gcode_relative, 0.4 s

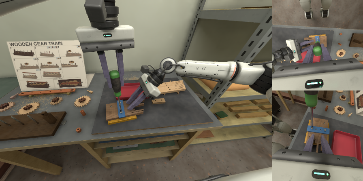R 457 -58 62, 0 65 -76, 100 1 0, 30. L 424 -9 233, 0 0 -100, -7 100 0, 31. Base. Camera 150 -20 425, 74 -17 -65, -23 -97 0

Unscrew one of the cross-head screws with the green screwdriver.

T1 G91 G1 X0.0 Y0.0 Z0.0 A0.0 B0.0 C0.0 S30.0
T2 G91 G1 X0.8 Y-0.2 Z-7.9 A0.0 B0.0 C-0.8 S0.0
